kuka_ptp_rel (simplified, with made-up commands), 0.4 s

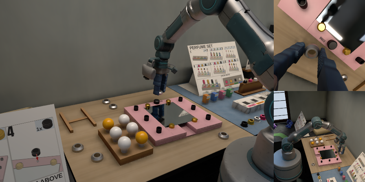R joints 0 48 81 7 53 -31, 669 28 68, -4 10 -99, -46 88 10, 40. Torso joints 114. Base. Camera -227 569 514, 83 -40 -39, -42 -91 4

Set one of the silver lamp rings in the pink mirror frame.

PTP_REL {A1 6.26, A2 -6.62, A3 10.48, A4 -0.25, A5 -3.42, A6 -6.12}
GRIP(30.0)
